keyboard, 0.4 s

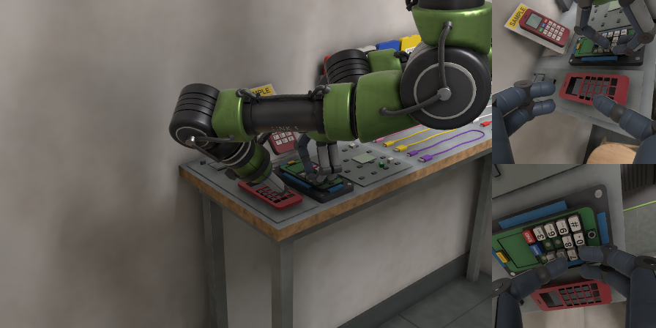R 115 508 1013, -9 100 2, 43 5 -90, 12, tips 0 -15 130, 12 14 131, -12 13 131. L 13 450 951, 19 52 84, 68 54 -49, 40, tips 0 29 130, 12 -28 131, -12 -28 131. Base. Camera 534, -1 42 91, 100 3 0

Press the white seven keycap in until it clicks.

R> d4 r9 s6 l2 z28 thumb 0 -13 0 index 0 14 -1 middle 0 14 0
